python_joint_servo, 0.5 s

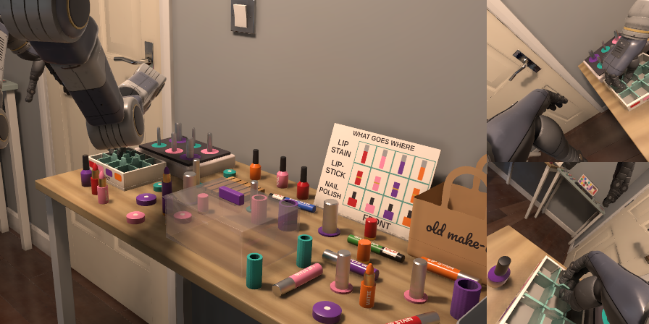R joints -31 44 -14 46 42 -63 -57, 467 215 58, 2 7 -100, 1 100 7, 4, tips 15 37 124, 24 56 125, 5 56 125, -10 43 56, -22 42 51. L joints 28 17 18 119 22 -107 -35, 382 379 191, 0 0 -100, -100 0 0, 96, tips 15 12 123, 21 -106 124, 4 -106 125, -13 -107 122, -28 -104 102. Torso joints 648. Base. Camera -341 -1016 539, 68 65 -33, 70 -72 2
right.servo_j([-0.541, 0.775, -0.243, 0.806, 0.736, -1.101, -0.988])
right.gripper.move(0.004)
right.move_thumb(0.015, 0.037, 0.124)
right.move_index(0.024, 0.056, 0.125)
right.move_middle(0.005, 0.056, 0.125)
right.move_ring(-0.010, 0.043, 0.056)
right.move_little(-0.022, 0.042, 0.051)
left.servo_j([0.493, 0.289, 0.317, 2.077, 0.383, -1.864, -0.615])
left.gripper.move(0.096)
left.move_thumb(0.015, 0.012, 0.123)
left.move_index(0.021, -0.106, 0.124)
left.move_middle(0.004, -0.106, 0.125)
left.move_ring(-0.013, -0.107, 0.122)
left.move_little(-0.028, -0.104, 0.102)
torso.move(0.648)
base.move(0.000, 0.000, 0.000)

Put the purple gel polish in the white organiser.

right.servo_j([-0.534, 0.751, -0.251, 0.899, 0.706, -1.142, -0.918])
right.gripper.move(0.013)
right.move_thumb(0.015, 0.032, 0.124)
right.move_index(0.024, 0.062, 0.125)
right.move_middle(0.006, 0.062, 0.125)
right.move_ring(-0.010, 0.040, 0.063)
right.move_little(-0.021, 0.039, 0.056)
left.servo_j([0.494, 0.288, 0.317, 2.079, 0.383, -1.865, -0.615])
